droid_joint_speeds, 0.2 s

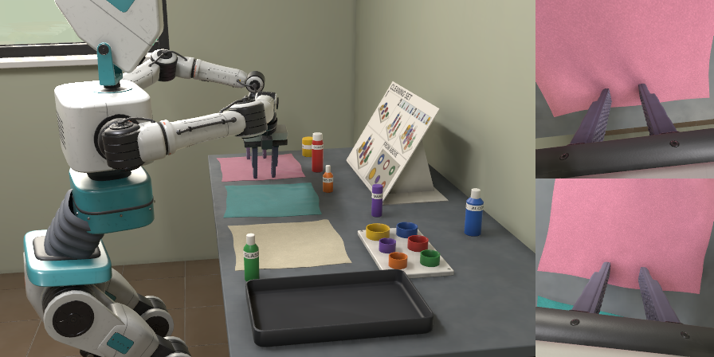R joints 95 -2 -98 62 -77 65 -13, 532 135 17, 9 33 -94, 97 -25 0, 45. L joints 109 36 -124 66 -73 77 -80, 586 343 15, 3 12 -99, -97 25 0, 44. Torso joints 215. Base. Camera -185 -1690 654, 35 88 -32, 93 -38 -2

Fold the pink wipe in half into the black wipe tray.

[-0.01, -0.01, 0.00, -0.02, 0.00, 0.00, -0.01, 0.72, 0.00, 0.00, 0.00, 0.02, -0.01, -0.01, 0.02, 0.73, 0.000, 0.000, 0.000, 0.00]
